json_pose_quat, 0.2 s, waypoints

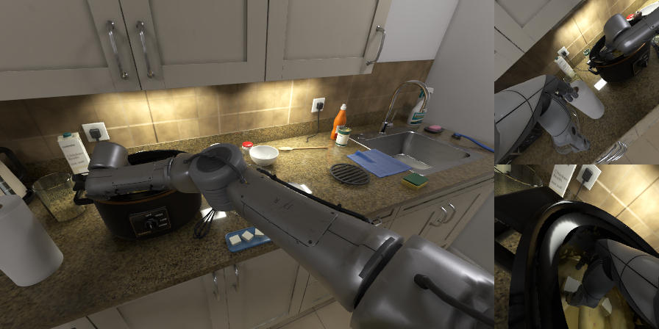R 811 127 1009, -5 0 -100, 100 -6 -5, 34, tips 13 16 134, 16 85 135, 7 47 80, -11 43 72. L 552 401 1231, 0 0 -100, -98 19 0, 89, tips 10 1 134, 25 -103 135, 7 -104 135, -11 -104 131. Base. Camera 139 -31 1497, 78 -33 -53, -38 -92 0
{"right": {"position": [0.811, 0.127, 1.009], "rotation": [0.019, -0.727, -0.686, 0.018], "gripper": 0.034, "thumb": [0.013, 0.016, 0.134], "index": [0.016, 0.085, 0.135], "middle": [0.007, 0.047, 0.080], "ring": [-0.011, 0.043, 0.072]}, "left": {"position": [0.552, 0.401, 1.231], "rotation": [0.000, -0.636, 0.772, 0.000], "gripper": 0.089, "thumb": [0.010, 0.001, 0.134], "index": [0.025, -0.103, 0.135], "middle": [0.007, -0.104, 0.135], "ring": [-0.011, -0.104, 0.131]}, "base": [0.000, 0.000, 0.000]}

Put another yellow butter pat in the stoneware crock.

{"right": {"position": [0.811, 0.127, 1.008]}}
